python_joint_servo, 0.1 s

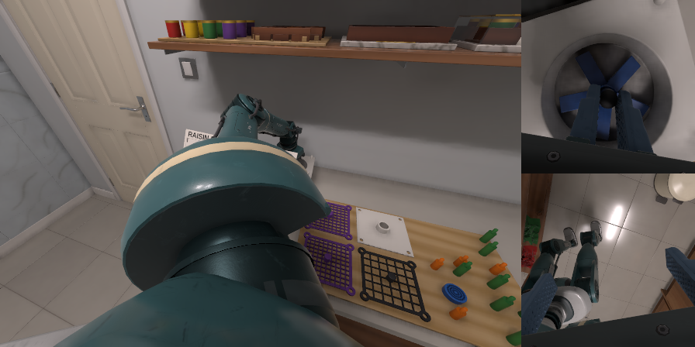R joints 10 132 23 115 -38 98 -147, 284 -305 478, 0 0 -100, 0 -100 0, 110. L joints 82 82 -124 47 -50 41 -21, 356 759 66, 32 16 -94, 46 -89 1, 17. Torso joints 484. Base. Head 77 38. Camera 48 83 584, 18 77 -62, 97 -22 0
right.servo_j([0.179, 2.296, 0.394, 2.000, -0.666, 1.705, -2.560])
right.gripper.move(0.110)
left.servo_j([1.437, 1.426, -2.164, 0.812, -0.880, 0.715, -0.372])
left.gripper.move(0.017)
torso.move(0.484)
base.move(0.000, 0.000, 0.000)
head.move(1.346, 0.664)

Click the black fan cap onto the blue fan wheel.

right.servo_j([0.168, 2.307, 0.402, 1.996, -0.660, 1.701, -2.559])
left.servo_j([1.379, 1.391, -2.161, 0.767, -0.800, 0.707, -0.418])
left.gripper.move(0.000)
head.move(1.344, 0.664)
